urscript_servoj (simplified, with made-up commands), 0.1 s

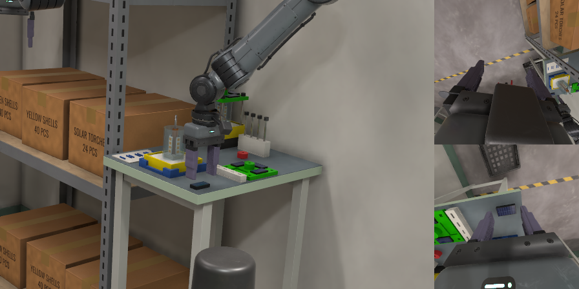R joints -26 31 -53 87 7 -47 23, 38 -184 822, 0 0 -100, -51 86 0, 58. L joints -3 -9 18 107 -34 -103 15, 392 279 1072, 0 0 -100, 0 -100 0, 94. Torso joints 736. Base. Camera -1610 219 1339, 94 -25 -25, -24 -97 8
right: servoj([-0.4586, 0.5395, -0.9271, 1.5144, 0.1136, -0.8218, 0.4090])
right: rq_move(98)
left: servoj([-0.0562, -0.1531, 0.3178, 1.8622, -0.5988, -1.7987, 0.2582])
left: rq_move(0)
set_torso([0.736])
set_base([0.000, 0.000, 0.0000])

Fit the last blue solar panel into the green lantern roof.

right: servoj([-0.4544, 0.5327, -0.9255, 1.4978, 0.1087, -0.8115, 0.4099])
